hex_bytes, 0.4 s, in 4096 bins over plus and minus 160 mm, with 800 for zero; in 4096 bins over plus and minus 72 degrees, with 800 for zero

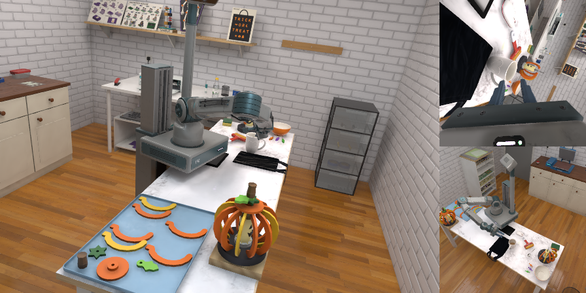R 261 562 1637, -4 48 87, -37 -82 43, 33. Base. Camera 738, 4 38 92, 99 -11 0

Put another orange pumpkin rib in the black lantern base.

AE66534577C68AE8FCB37800800800
